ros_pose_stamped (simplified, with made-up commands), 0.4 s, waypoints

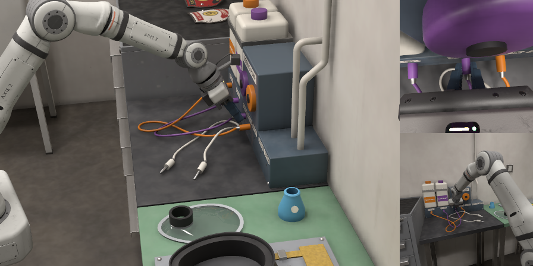R 766 -66 854, 51 -16 -84, -31 -95 0, 14. Base. Camera 9 -1464 1677, 37 80 -48, 90 -44 -4
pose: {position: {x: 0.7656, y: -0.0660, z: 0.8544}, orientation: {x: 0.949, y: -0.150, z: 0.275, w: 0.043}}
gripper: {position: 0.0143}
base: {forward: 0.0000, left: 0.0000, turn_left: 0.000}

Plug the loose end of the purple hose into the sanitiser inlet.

pose: {position: {x: 0.7652, y: -0.0652, z: 0.8541}, orientation: {x: 0.949, y: -0.149, z: 0.273, w: 0.046}}
gripper: {position: 0.0283}
base: {forward: -0.0003, left: 0.0000, turn_left: 0.000}
